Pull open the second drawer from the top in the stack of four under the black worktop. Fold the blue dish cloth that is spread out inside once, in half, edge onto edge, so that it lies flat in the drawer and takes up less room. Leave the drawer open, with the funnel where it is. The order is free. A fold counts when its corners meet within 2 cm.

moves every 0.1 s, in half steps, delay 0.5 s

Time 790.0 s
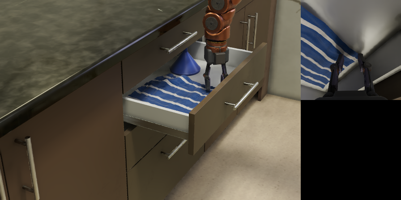C528 R554690631501600494599500517040e585580616

R499490514
R503476508500498500490e508484501
R515460512500498500490
R526456517
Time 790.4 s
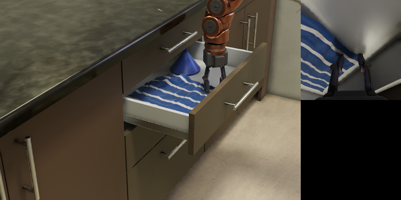C528 R553692633501600495598500520040e584582617

R530466519498498500500
R523478514
R513488509498498498500
hold
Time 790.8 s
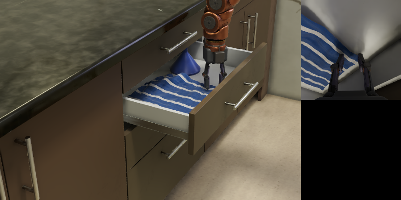C528 R553689636501600494597500523036e585581618

hold
hold
R503512488500502500500
R504524478500504500500
